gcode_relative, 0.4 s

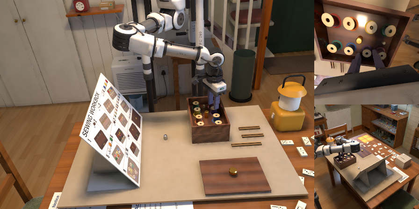R 575 151 125, 0 0 -100, -93 -38 0, 34. Base. Camera 1531 -43 789, -83 -5 -56, 1 100 -9

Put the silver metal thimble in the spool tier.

G91 G1 X24.4 Y-60.9 Z21.8
